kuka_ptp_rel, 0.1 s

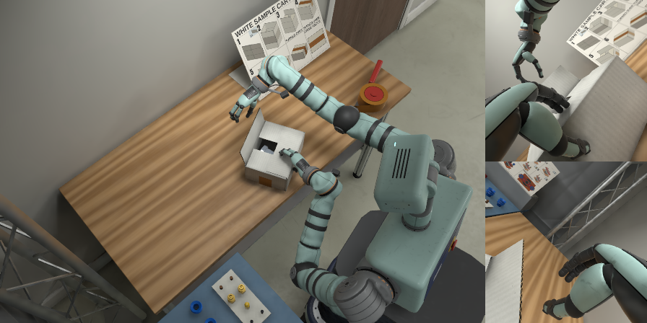R joints 84 22 2 45 101 -104 -23, 701 -93 208, 11 33 -94, 29 89 34, 37, tips 13 10 105, 18 59 105, 4 61 105. L joints 45 0 -48 109 0 -95 75, 504 -102 89, 54 -14 -83, -81 20 -56, 55, tips 13 -8 105, 18 -74 105, 3 -77 105. Torso joints 164. Base. Camera 162 575 1419, 31 -38 -87, -81 -58 -4

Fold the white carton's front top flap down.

R: PTP_REL {A1 -0.01, A2 0.00, A3 -0.01, A4 0.05, A5 0.01, A6 -0.01, A7 0.03}
R: GRIP(28.4)
R: SET_thumb({thumb_x 0.0, thumb_y 1.6, thumb_z 0.0})
R: SET_index({index_x 0.0, index_y -1.5, index_z 0.0})
R: SET_middle({middle_x 0.0, middle_y -1.6, middle_z 0.0})
L: GRIP(53.1)
L: SET_thumb({thumb_x 1.0, thumb_y 1.1, thumb_z 0.0})
L: SET_index({index_x 0.0, index_y -1.0, index_z -0.1})
L: SET_middle({middle_x 0.7, middle_y -1.9, middle_z -0.1})
